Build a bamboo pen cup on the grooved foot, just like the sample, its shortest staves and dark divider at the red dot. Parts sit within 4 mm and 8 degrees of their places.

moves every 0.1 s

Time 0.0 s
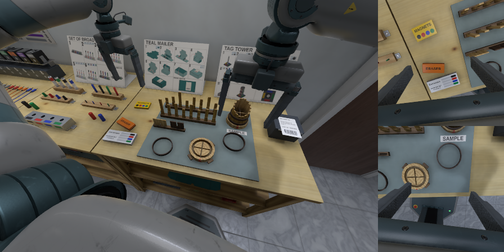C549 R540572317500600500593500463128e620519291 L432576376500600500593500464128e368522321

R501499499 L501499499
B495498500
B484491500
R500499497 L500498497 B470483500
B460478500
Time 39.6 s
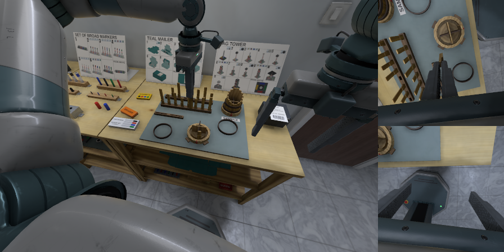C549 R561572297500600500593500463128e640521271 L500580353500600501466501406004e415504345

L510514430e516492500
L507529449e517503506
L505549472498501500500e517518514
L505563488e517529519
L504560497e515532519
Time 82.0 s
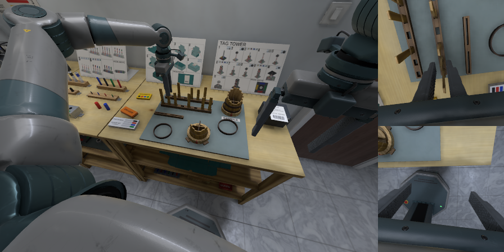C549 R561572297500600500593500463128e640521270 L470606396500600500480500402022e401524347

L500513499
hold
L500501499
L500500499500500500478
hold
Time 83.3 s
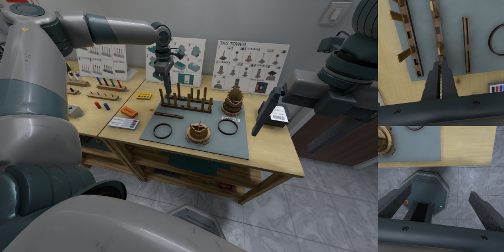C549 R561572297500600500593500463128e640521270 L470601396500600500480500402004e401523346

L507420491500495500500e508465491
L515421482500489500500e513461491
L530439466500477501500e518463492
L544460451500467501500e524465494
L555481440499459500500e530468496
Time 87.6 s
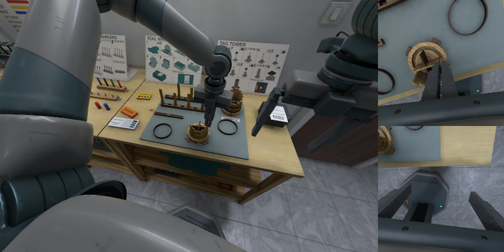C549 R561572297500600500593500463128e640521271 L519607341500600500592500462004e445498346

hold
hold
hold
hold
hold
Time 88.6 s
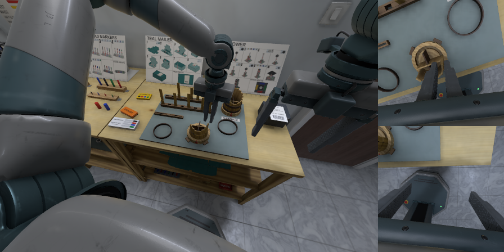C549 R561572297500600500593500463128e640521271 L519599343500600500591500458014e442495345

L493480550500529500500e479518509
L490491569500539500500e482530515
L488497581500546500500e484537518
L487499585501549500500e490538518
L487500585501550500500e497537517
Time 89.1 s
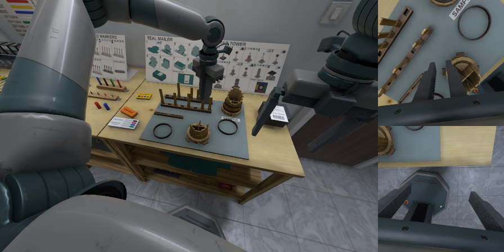C549 R561572297500600500593500463128e640521270 L515595371500600499554499416022e435505350

L488500584502550500500e502542518
L488500583502549500500e506553520
L488500580502547500500e512559520
L489501569501540500500e517549515
L491501553501531500500
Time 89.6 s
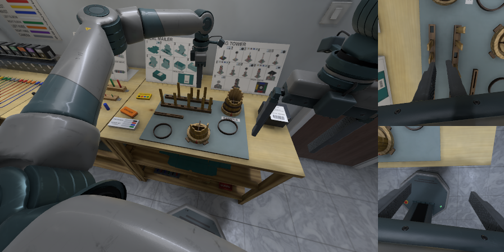C549 R561572296500600500593500463128e640521270 L510595402500600499493499400022e437525357

L495500531502520500500
L498499514502510500500
hold
hold
hold
L502505499
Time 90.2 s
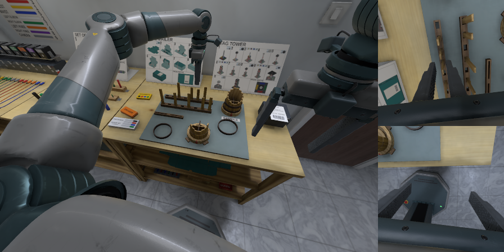C549 R561572296500600500593500463128e640521270 L509595408500600500480500402022e440529358

L503511498
L502523498
L501531498
L500532499
L500526499
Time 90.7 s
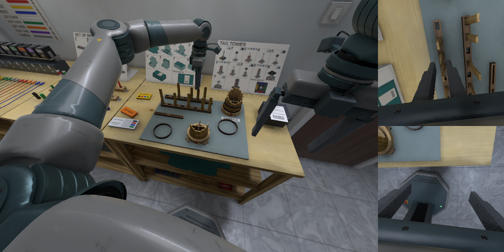C549 R561572296500600500593500463128e640521270 L510604408500600500480500402022e440533359

L500514499
hold
hold
L499499499500500500478
hold
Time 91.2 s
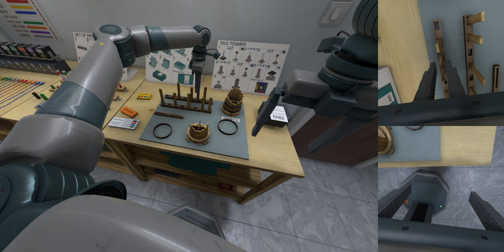C549 R561572296500600500593500463128e640521270 L510608408500600500480500402006e440536359

hold
hold
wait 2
L500487499
L500471498500501500500e504484497
L499447494501503500500
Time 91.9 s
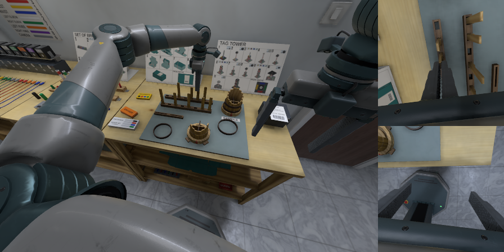C549 R561572296500600500593500463128e640521270 L510605408500600500480500402004e440534359

L497431486500508500500
L493432466500521500500
L489445445500534500500e470472490
L485467426500546500500e459481490
L482483416500552500500e457490491
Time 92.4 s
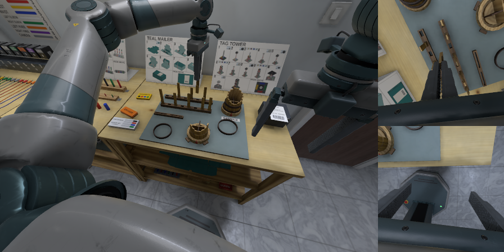C549 R561572296500600500593500463128e640521270 L507583394500600501451501413004e431521355

L481494411499555501500e460498492
L482499410499556501500e466502493
L482500411499556501500e472503494
L483500414499553501500e478502495
L485500429498544500500e485502496
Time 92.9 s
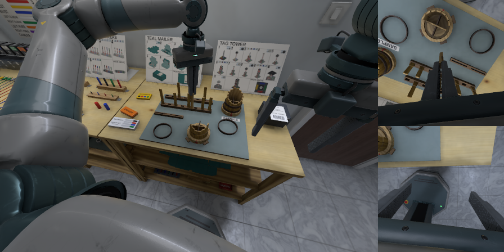C549 R561572297500600500593500463128e640521270 L501581359500600502404501472004e416520352

L489501448498532500500
L494506470498518500500
L498514485
L502533493
L503549496
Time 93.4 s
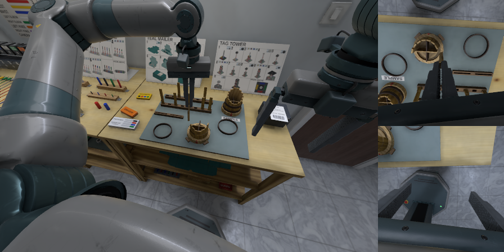C549 R561572297500600500593500463128e640521271 L498585346500600500400500500004e414522352

L504552497
L503543497e505523507
L502526498e503513504
hold
L500503498
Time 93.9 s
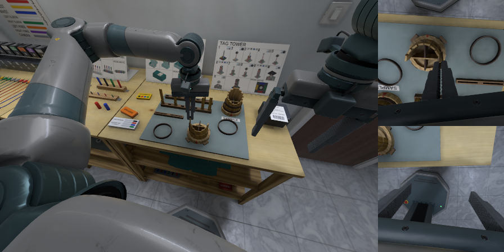C549 R561572297500600500593500463128e640521271 L500601345500600500400500500004e415531354

hold
hold
hold
L501499499500501500500
L502500497
L503502496
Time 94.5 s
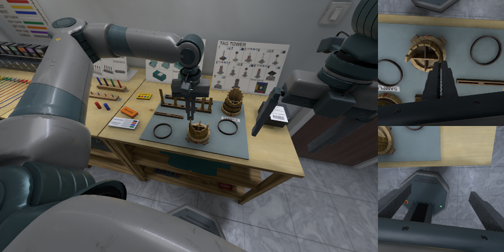C549 R561572297500600500593500463128e640521271 L500601345500600500400500501004e415531355

L502503496
L501504498
L499503499
L498503499
L499503499
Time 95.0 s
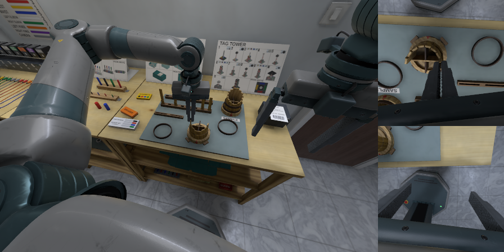C549 R561572297500600500593500463128e640521271 L500603344500600500400500501004e416532355

L500505499
L500506499
L500506499
L500506499
L500505499
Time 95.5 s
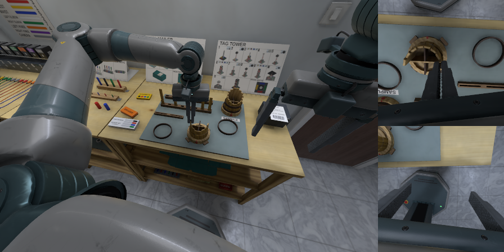C549 R561572297500600500593500463128e640521271 L500606344500600500400500501004e416533355

hold
hold
hold
hold
L500499499500500500510
hold
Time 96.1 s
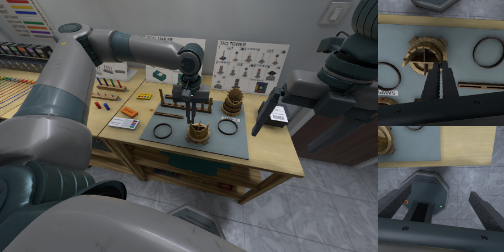C549 R561572297500600500593500463128e640521271 L500606344500600500400500501015e416534355

hold
hold
hold
hold
L499493499
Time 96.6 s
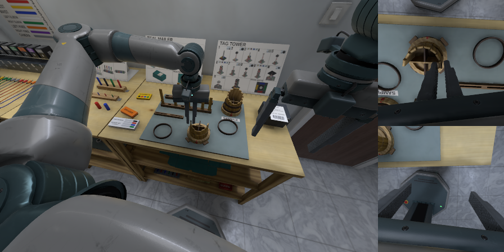C549 R561572297500600500593500463128e640521271 L500606344500600500400500501014e416534355

L499481499
L502471504500494500500
L507467514500485500500
L516473532500468501508e515482500
L525484552500450501500e525486503
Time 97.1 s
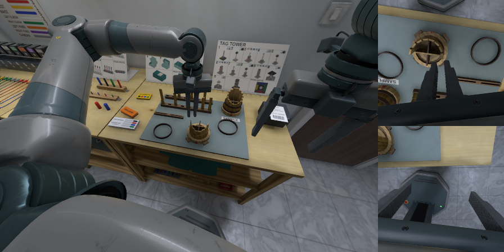C549 R561572297500600500593500463128e640521271 L502597348500600500401500487023e417529355

L532493568500435500500e533490505
L536498576500427500500e541495507
L535499575501427500500e544499507
L532499569501433500500e546500506
L524500553501448500500e538500504
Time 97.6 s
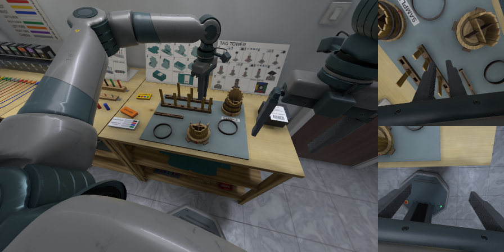C549 R561572297500600500593500463128e640521270 L515595377500600499452499412022e432526357

L515500533501468500500e525501502
L506500515501484500500
hold
hold
hold
